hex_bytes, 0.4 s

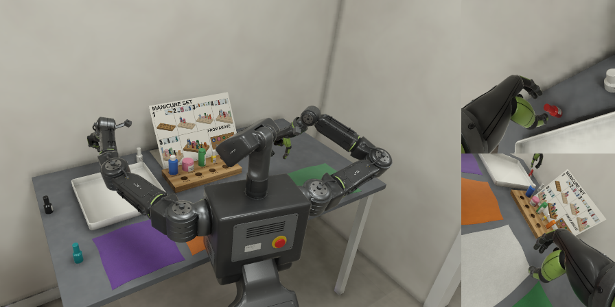R 236 786 1317, 1 100 -2, -89 1 45, 38, tips 15 20 124, 24 73 125, 6 73 125, -10 41 65, -21 39 59. L -524 861 1404, -6 100 7, 62 9 -78, 42, tips 15 -18 124, 24 -75 125, 7 -76 126, -10 -40 66, -21 -39 60. Base. Camera 967, 2 51 86, 100 -5 0

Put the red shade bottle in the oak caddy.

8008008008008008009AD80080080080080080080080080080080080080080080080D80982380480C7F08F4800800800800800800800800800800800800800800800800800800
